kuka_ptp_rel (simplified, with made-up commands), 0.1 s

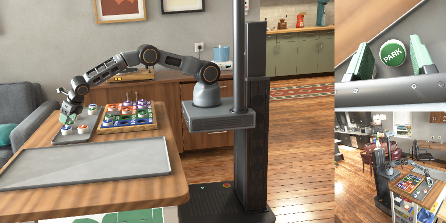R joints -14 62 52 -29 44 -124, 747 105 856, 48 -22 -85, -43 -90 0, 58. Torso joints 440. Base. Camera 337 1562 1291, -4 -96 -29, -100 6 -7

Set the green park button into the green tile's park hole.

PTP_REL {A1 -0.03, A2 0.26, A3 0.06, A4 -0.19, A5 -0.27, A6 0.27}
